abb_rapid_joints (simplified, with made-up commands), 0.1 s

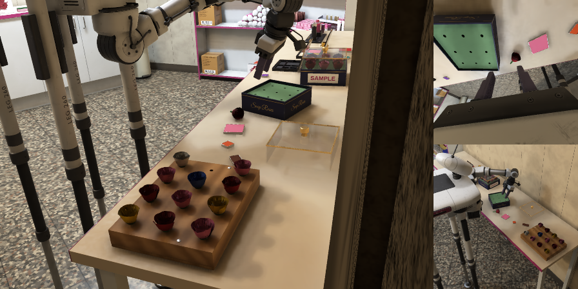R joints -74 108 88 107 66 109 147, 606 178 158, -37 12 -92, -4 -99 -12, 48. Torso joints 639. Base. Camera 1050 -928 510, -43 78 -44, 89 46 -6
MoveAbsJ [-73.9,108.2,87.8,107.1,66.0,109.0,147.1], v10, fine, tool0;
g_MoveTo 48.1;
Set_torso [639.2];
Set_base [0.0,0.0,0.0];

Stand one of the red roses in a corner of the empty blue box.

MoveAbsJ [-72.1,110.1,90.3,108.3,64.4,111.0,152.7], v100, fine, tool0;
